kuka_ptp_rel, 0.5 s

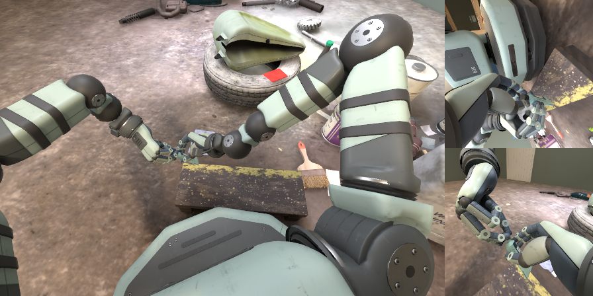R joints 122 31 31 131 -5 35 -7, 440 -25 232, 0 69 -73, 100 0 -1, 18, tips 14 21 105, 20 52 105, 5 52 104, -8 36 47. L joints 100 18 74 73 66 -66 134, 440 -1 259, 0 -73 -68, 100 -7 7, 3, tips 14 -31 105, 21 -52 106, 5 -43 104, -9 -37 47. Torso joints 17. Camera 118 -26 736, 50 -20 -84, -37 -93 0

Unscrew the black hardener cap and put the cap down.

R: GRIP(2.6)
R: SET_thumb({thumb_x -1.4, thumb_y -0.8, thumb_z 0.2})
L: PTP_REL {A1 -4.91, A2 2.66, A3 6.09, A4 -0.82, A5 1.07, A6 0.53, A7 8.25}
L: GRIP(0.0)
